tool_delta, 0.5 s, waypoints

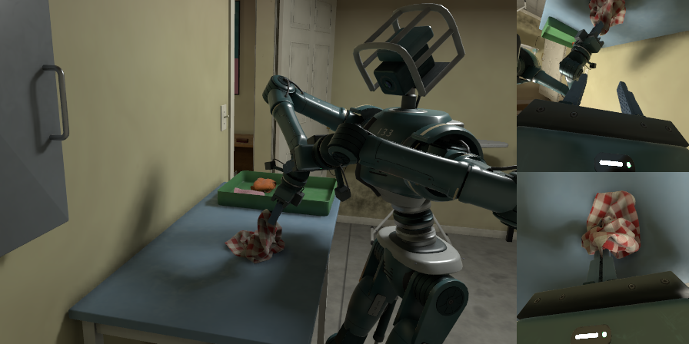R 51 445 1192, -38 91 15, 36 0 93, 3. L 100 235 969, -32 42 84, -94 -1 -35, 55. Base. Camera 561, 0 25 97, 100 -2 0

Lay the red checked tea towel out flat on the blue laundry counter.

R591496339515480525501 L500500500 B500500500
